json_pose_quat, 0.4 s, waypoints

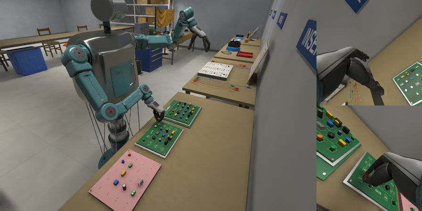R 362 28 45, 4 0 -100, 100 -4 4, 1, tips 15 35 124, 17 57 125, 6 45 62. L 471 350 448, 0 0 -100, -100 0 0, 96, tips 15 12 123, 21 -106 124, 4 -106 125. Base. Camera 754 -714 682, -40 75 -53, 88 48 1
{"right": {"position": [0.362, 0.028, 0.045], "rotation": [0.015, 0.719, 0.694, 0.013], "gripper": 0.001, "thumb": [0.015, 0.035, 0.124], "index": [0.017, 0.057, 0.125], "middle": [0.006, 0.045, 0.062]}, "left": {"position": [0.471, 0.350, 0.448], "rotation": [0.001, -0.707, 0.707, -0.001], "gripper": 0.096, "thumb": [0.015, 0.012, 0.123], "index": [0.021, -0.106, 0.124], "middle": [0.004, -0.106, 0.125]}, "base": [0.000, 0.000, 0.000]}

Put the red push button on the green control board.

{"right": {"position": [0.362, 0.030, 0.031], "rotation": [0.014, 0.719, 0.695, 0.015], "gripper": 0.000, "thumb": [0.016, 0.047, 0.120], "index": [0.018, 0.045, 0.121]}, "left": {"position": [0.471, 0.349, 0.448], "rotation": [0.002, -0.707, 0.707, -0.002]}}
